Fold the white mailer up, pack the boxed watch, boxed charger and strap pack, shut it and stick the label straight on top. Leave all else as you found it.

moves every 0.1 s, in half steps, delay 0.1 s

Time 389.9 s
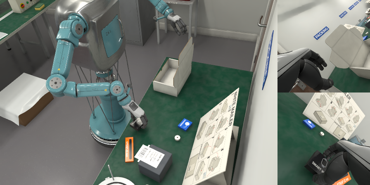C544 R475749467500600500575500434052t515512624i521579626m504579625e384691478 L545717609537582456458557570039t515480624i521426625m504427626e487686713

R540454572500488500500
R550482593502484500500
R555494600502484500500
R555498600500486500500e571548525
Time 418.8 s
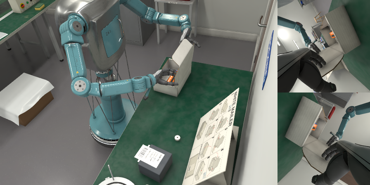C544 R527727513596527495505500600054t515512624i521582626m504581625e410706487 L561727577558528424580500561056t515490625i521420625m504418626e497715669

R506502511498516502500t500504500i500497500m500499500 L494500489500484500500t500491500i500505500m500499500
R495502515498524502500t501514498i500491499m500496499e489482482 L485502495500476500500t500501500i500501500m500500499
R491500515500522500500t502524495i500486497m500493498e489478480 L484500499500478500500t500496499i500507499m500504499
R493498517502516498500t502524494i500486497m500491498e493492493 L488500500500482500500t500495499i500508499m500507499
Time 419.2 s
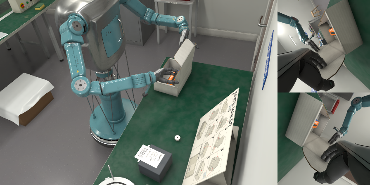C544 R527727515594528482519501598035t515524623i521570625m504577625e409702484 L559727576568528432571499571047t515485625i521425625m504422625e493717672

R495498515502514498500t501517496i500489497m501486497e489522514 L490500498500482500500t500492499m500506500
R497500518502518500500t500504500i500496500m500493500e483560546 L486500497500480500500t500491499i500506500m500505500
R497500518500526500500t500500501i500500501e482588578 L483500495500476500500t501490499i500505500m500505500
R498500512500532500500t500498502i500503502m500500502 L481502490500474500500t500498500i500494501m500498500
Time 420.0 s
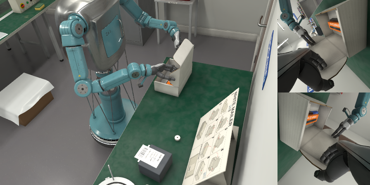C544 R526727518586527457545500589041t515517625i521573625m504573625e405723506 L556727575584528453548500588042t515483624i521426625m504426625e484723673

hold
R500500500500500500500t499500500 L500500500t500496500
R499500504500506500500t499502500 L496500497500494500500t500496500
R500498512500518500500t500504500 L492500490500482500500t500496500
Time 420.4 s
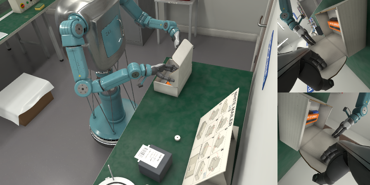C544 R526727518585527455546500589046t515513625i521574626m504573625e405724507 L556727575585528455547500588040t515481625i521426625m504426625e483724672

R498500512502522500500t500505500 L489500492500478500500t500496500
Rt500507500 Lm500500501
R500500500500506500500t500508500 Lt500495500
Rt500508499
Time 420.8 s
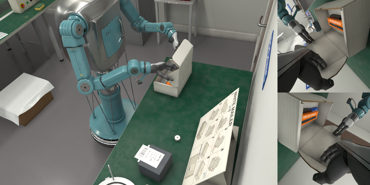C544 R525727519581527447555500584043t515516625i521574626m504574625e405729518 L555727574589528463539500592040t515481625i521426625m504426626e477728666

R500502502t500507499 L498500498
Rt500506499 Lt501495499
R499502504t500501500i500495500m500496500e501502508 L496500497t500497499i500504500m500505499
R498502510500496502500t500499500e500504510 L491500494502502500500t500498500i500505500m500506500
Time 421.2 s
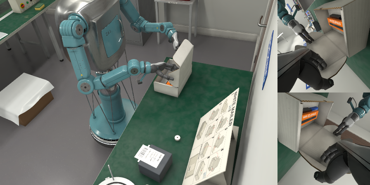C544 R525727520580527447555500583039t515520624i521573626m504573625e405729519 L554727574589527463539500592038t515480625i521427625m504427626e477728666

R497502514500494500500t500498500i500494500m500495500e498504510 L487502494502506500500t500499500i500505500
R497502516500494500500i500494500m500495500e498504510 L485502493500506500500t500499500i500505500m500505500
R497500516500494500500i500494500m500495500e499502508 L485500493500506500500i500505500m500506500
R497500516500494500500t501501500i500494500m500495500e498500502 L483500493500506500500t500498500i500505500m500506500
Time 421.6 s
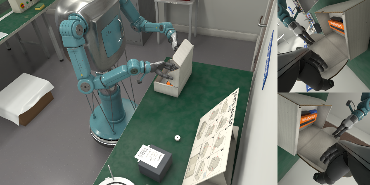C544 R524727523583527451551500586035t514516624i521565626m504566625e405730520 L552727573587528460542500591033t515483625i521434625m504434625e477728667

R496500513500494500500i500494500m500495500 L485500493500506500500i500505500m500505500
R496500513500494500500i500494500m500495500 L485500495500506500500i500505500m500506500
R495500515500494500500i500494500m500495500 L485500495500506500500i500505500m500506500
R493498515500494500500i500494500m500495500 L484500497500506500500i500505500m500506500
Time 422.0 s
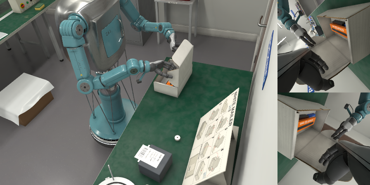C544 R524727526585527454547500588029t515516624i521558626m504560625e404730519 L548727572585528456546500589027t515483625i521440626m504441626e477727669

R492500513500496500500i500494499m500495500 L484500497500506500500i500506500m500506500
R494500513500496500500i500494499m500495500 L484498497500506500500i500506500m500506500
R496500513500496500500i500496500m500495500 L486498497500506500500i500506500
R497498508m500495500 Lt500490499i500503499m500502499
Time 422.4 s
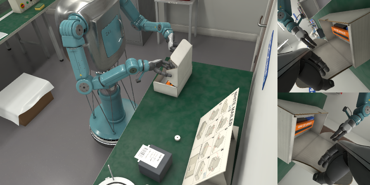C544 R522727529586527457544500590024t515514624i521552626m504554625e403729518 L545727571583528452550500587020t515483625i521447626m504448626e477727671

R497500504500498500500t500510499i500498498m500499499 L498500500t501480496i499508496m501503497
Rt501520497i499492495m500498497 Lt502471492i499513493m501506496
Rt502530493i499487492m500495496 Lt503471490i499514492m501507495
Rt503530491i499487493m500494496 Lt502480492i499509494m500505497
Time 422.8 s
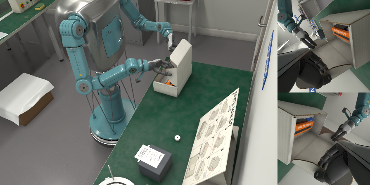C544 R522727529587527458544500590010t515523623i520545622m504551623e403729518 L545727571583528452550500587000t516467622i521454622m505453623e477726671

Rt502522493 Lt502478492i499513494m500507498
Rt502521493i498487495m501495499 Li500514494
Rt502521493i499485493m501495500 Li499516493m500508497
R499500504500504500500t502518495i499486494 L498500498500498500500t501481494i499512495m500507497
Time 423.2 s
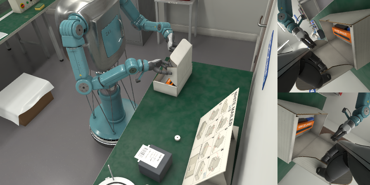C544 R522727529587527458544500590000t516530623i520543623m505544621e403729518 L545727571583528452550500587000t516467623i520455623m504454624e477726671

R497502508500512500500t501517495i499489495m500498501e498520557 L495502495500494500500t501484495i499510496m501505498
R490506510498514498500t501515496i499491496e489522573 L488506500498494498500t501485496i499508497m502503499e479510494
R479514514t501514496i499492496m499500501 L480514507499496496500t500486496i497506497e475506512
R475522516497504495500t501514497i499494497 L473522513499498496500t500487496i496505497m500502499
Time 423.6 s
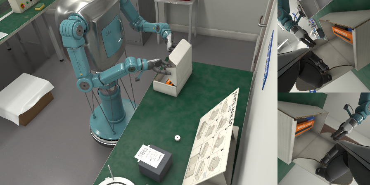C544 R520728531584526452550500587000t515528624i520541622m505543622e400733528 L543728572585526454547500588000t516469624i523456623m505455624e473728671

R473526515497500495500t501513496i499495497 L473528513497500495500
R475532514497500495500i498496498 L475530512497500495500t501488497i499504498m500501500
R479534514497500495500t502513497i498498499m500501500e467502522 L477534512499500496500
R479536512t503513497e469502525 L479536512499500496500m500501499
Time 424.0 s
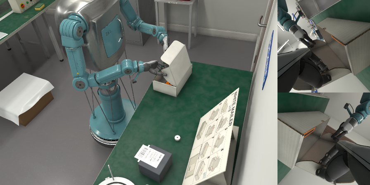C544 R515733534584521451550500586000t514528624i520541622m504544623e393733532 L538733574586522454547500588000t515468624i521455624m505455624e468728676

R482538511498500498500e472500517 L482538511499500496500t502490497i499506497
R484540507497500495500i499496498e475500512 L486538510499500496500
R485542503497500495500e478500508 L488538508497500495500
R490536500t504511497e483498503 L494532509
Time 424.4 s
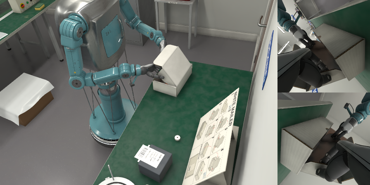C544 R511740535585517450550500586000t514528624i521542622m504544623e387733535 L534741577587518454547500588000t515468624i520455624m504455624e467727681

R496522499e492498499 L499518506
Re498498498
hold
hold
Lt502492498i500504498
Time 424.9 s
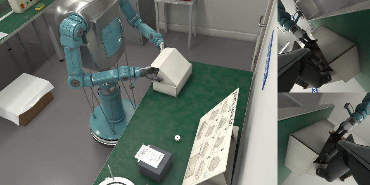C544 R510742535585517450550500586000t514528623i521541622m504544623e386733535 L534743578587517454547500588000t515468624i520455624m504454624e468726682

L502498500t501497499i500502499m500501500
L499498504t500501500i500499500m500499500
L495496507t500501500i500499500
R500504498500500500500 L478494518t500501500i500498500m500498500
L458492531t500502500i500497500m500497500
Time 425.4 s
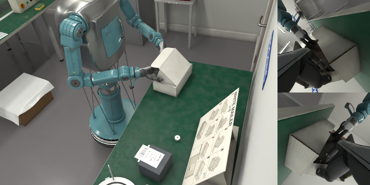C544 R510742535585517450550500586000t514529623i521541622m504544623e386733535 L533742579587517454547500588002t515470624i521453624m504453624e467726683

L441490542t500505500i500493500m500493500
L440486548500502500500t500510500i500481501m500485500
L466490551500508500500t500514501i500477502m500481501
L497494550502514502500t500516501i500480502m500480501
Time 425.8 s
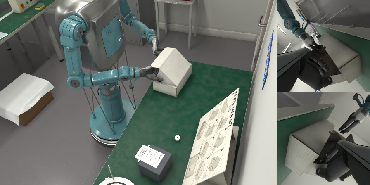C544 R510742535585517450550500586000t515529623i521542622m504544623e386733535 L521740589586518452549500587027t515479624i521436625m504438624e458721695

R502506500t505510498i499495497 L515496550503518505500t500510501i500486501m500485501
L519494550503518505500t500504500i500492500m500490500
L531492554503514505500t500499500
L543486555503512507500t500497500m500497500
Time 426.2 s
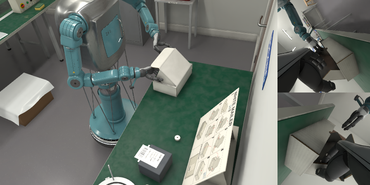C544 R510742535585516450550500586000t515529624i522542622m504544623e386733535 L525738599579521442559500581051t515488625i521422626m504422625e484697709

L544482549503512507500t500497500
L533480530501500514500
Ri498493497 L521476508500486522500
L509480496500482522500
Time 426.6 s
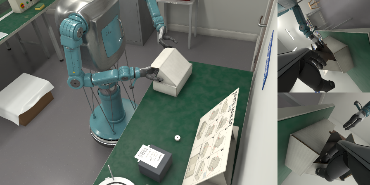C544 R510742535585517450550500586000t516529624i521542623m504544623e386733535 L532734606577529443558505581049t515486625i521422625m504421625e491684712

Rt504512497i499493497m500498500 L505484495499486514500
Ri501495498 L505488497501490508500
L505488497501492508500e487516502
L503486494499494508500e502500498
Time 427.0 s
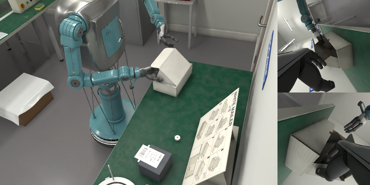C544 R510742535585517450550500586000t515529624i519542622m504544623e386733535 L533731605578536450551510586049t515486625i521422625m504421625e486688713

L504484491499494508500e519482495
L505484493498490510500e530468493
L511478494499484516500
L516468493500478522500
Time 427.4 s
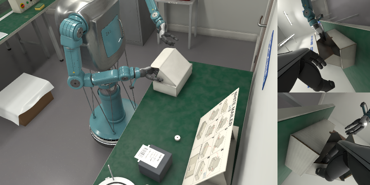C544 R510742535585517450550500586000t515529624i519542622m504544623e386733535 L534728604579542455543515589049t515486625i521422625m504421625e492682712

L516462491499474526500
L516458489499472528500
Ri501494497m500499500 L513458482499472528500
L509462475499472528500
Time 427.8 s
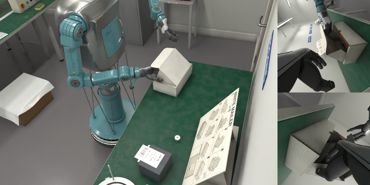C544 R510742535585517450550500586000t516529624i520542623m504544623e386733535 L538719602577557470522521595049t515486625i521422625m504421625e499676708

L501474472499472528500
L493484470499474528500
L488490467497474528500
L484494463497472528500
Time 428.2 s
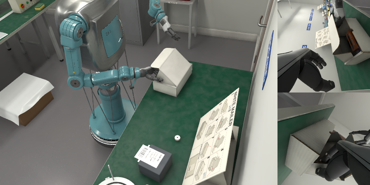C544 R510742535585517450550500586000t516529624i523542623m504544624e386733535 L536716596568571483498524597049t515486625i521422625m504421625e506677700

Rt503512497i497493496 L483496458499472528500
L484496456499472528500
L484496456499472528500
L481498458499472528500e533510423
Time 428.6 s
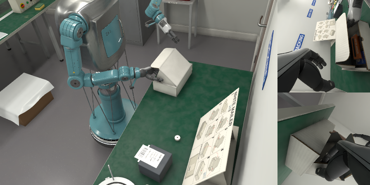C544 R510743535585517450550500586000t516529624i520542622m504544624e386733535 L532716589556583494476523594049t515486625i521422625m504421625e512681689

L481496458497472528500
L483496458497472526500
L483496458499472526500
L484498456499472528500
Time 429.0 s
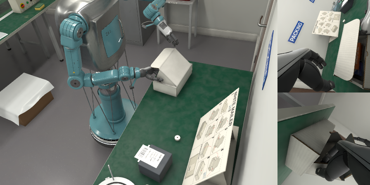C544 R510743535585517450550500586000t515529624i519542622m504544624e386733535 L527715579536593504451516586049t515486625i521422625m504421625e518684668

L484498456499474528500
L485498459499474528500
L486498465497472526500
L489500472497472526500
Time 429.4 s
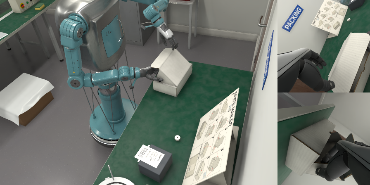C544 R510743535585517450550500586000t515529624i519542622m504544624e386733535 L524715572518598508435506576049t515486625i521422625m504421625e519685657

L486512465497474526500
L480526454500476524500
L476542451500478522500e485518446
L479550458498480520500
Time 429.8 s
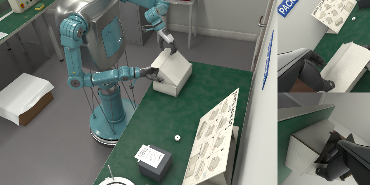C544 R510743535585517450550500586000t515529624i519542622m504544624e386733535 L518720562495600508421491561049t515486625i521422625m504421625e517689643

L488538475498488512500
hold
hold
L500502500500500500500
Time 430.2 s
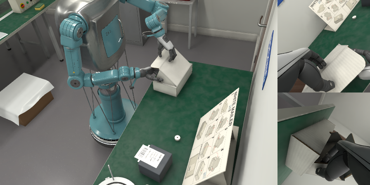C544 R510743535585517450550500586000t515529624i519542622m504544624e386733535 L516725559490599507418487556049t515486625i521422625m504421625e515691640

L500502500
Rt501507499i500495498 Li501500500
R500500498t500501500i500499500m500499500
R498498498t500499500i500501500m500501500e499502506
R496496497t501499500i500504501m500502500e496502509
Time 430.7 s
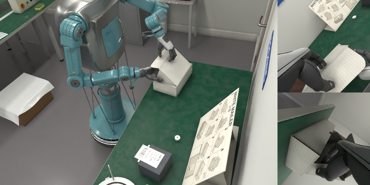C544 R510743535585517451550500586001t515528624i519543623m504544624e386733536 L516725559490599507418487556050t515486625i522421625m504421625e515691640

R487496502t501498500i500503500m500503500e488500512
R467492512t500498500i500506501m500503500 Li500499500m500501500
R444490526t500494500i500516501m499511501
R426488535t500493500i501524501m500516501
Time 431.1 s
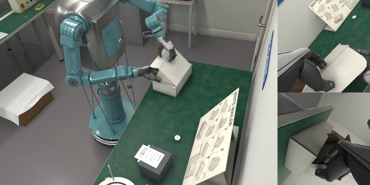C544 R504741538585517450550500586009t515525624i519548625m504549624e380732540 L516725559490599507418487556050t515486625i522421625m504421625e515691640

R428488529506500501500t500496500i501520500m500513500 Lt500499499i499500500
R452494507520502504500t500500501i502512500m501512500
R476500487531504506500t500503501i501503501
R486502479535504506500t500504500
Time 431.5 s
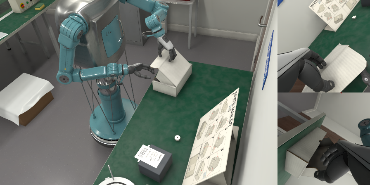C544 R493740541584523451551493586030t515521625i520567625m504564625e370729543 L516725559490599507418487556049t515485624i521421625m504421625e515691640

R484502479537504507500t500504500
R484500479538506505500
R488502479535506506500t500502500m500500501
R491504482535504506500 Lt500500501
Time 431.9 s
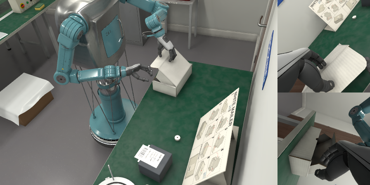C544 R489741536581541458555471578027t515526625i521567625m504567625e367727541 L516725559490599507418487556049t515485624i521421625m504421625e515691640

R494504487537504507500
R498504487537504507500 L500500500
R504504491537506507500
R508508491537506507500e514506501
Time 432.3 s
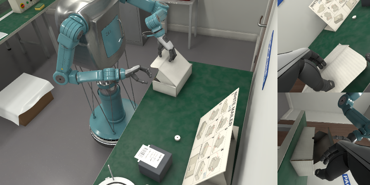C544 R489743534577555469560454566026t515526625i521567625m504567626e367728541 L516725559490599507418487556049t515485625i521421625m504421625e515691640

R511508494535504506500
R513508494535504506500 Lt500501499
R513508496537504507500e517506497
R511508498537504507500e513504494
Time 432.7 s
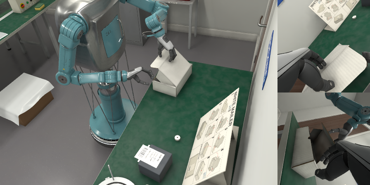C544 R491745533574564481563442552026t515526625i521567625m504567626e370729541 L516725559490599507418487556049t515485624i521421625m504421625e515691640

R511514496531504506500e513504496 L500502500498500498500
R513530498520504504500e513504494 L498506502494500491500
R513534498508502501500e510504488 L495510503490500486500t500500501m500499500
R506522499 L493512505489500484500
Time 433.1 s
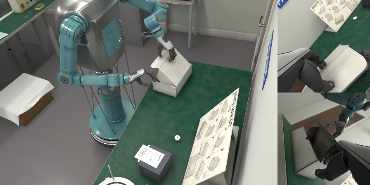C544 R493749533571569492567436538026t515526625i521567625m504567626e373730540 L516725559494600504418493557049t515486624i521421625m504421625e515692641

L495514505487498481500
Ri501497500 L497516504484498477500
L498520502482500474500
L500522500483500472500t500499500m500501500
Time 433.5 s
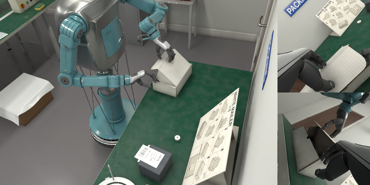C544 R493750533572569492566435538028t515526625i521570626m504567626e374730539 L516728559511599492418514556050t515486625i521421625m504421625e513697646

Ri501496499 L502524500482500474500
Ri500495499 L507526497484500479500
L511528494489500484500
Ri500494499 L518526489495500493500
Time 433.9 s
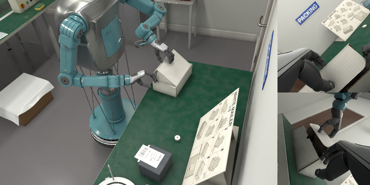C544 R494750533572569492566435538027t515526625i521570626m504567626e374730539 L517733559526595482422532553050t515486625i521421625m504421625e511701650

L520524489500500500500
L513522494e500498498
Ri500493499 L504524499t501497499
L502524500500500500500
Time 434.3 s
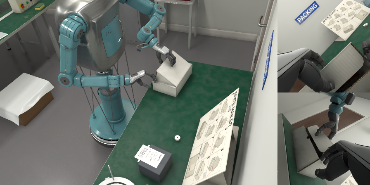C544 R494750533572569492566435538027t515526625i521569626m504567626e374730539 L519737558526595482421531553051t515488624i521421625m504421625e510702650

L502524500i500501500m500501500
Ri500492498 L502524502t501492500i500504500m500503500
L500524502500500498500t500490500
L502518500
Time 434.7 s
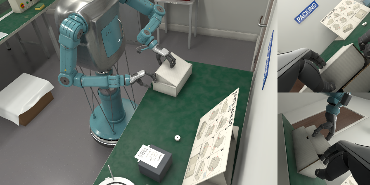C544 R494750533572569492566435538027t515526625i521569626m504567626e374730539 L518740558527594481422533554053t515489624i521422625m504421625e509703650

Ri500492498
R500508500
Ri500491498
L504508501
L493512507498500500500
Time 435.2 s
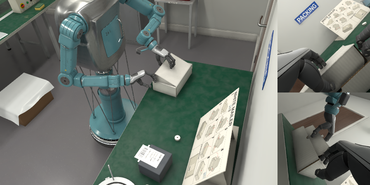C544 R494750533572569492566435538027t515526625i521568626m504567626e374730539 L518741558528594481422533553052t515489624i521423625m504421625e509704650

L476516518495500495500
Ri500491498 L469518523498502498500t500492499
Ri500491498 L474518520505502505500t500495499i500505499m500505499
L484518511512500514500t500504500i500499499m500502499e505496497
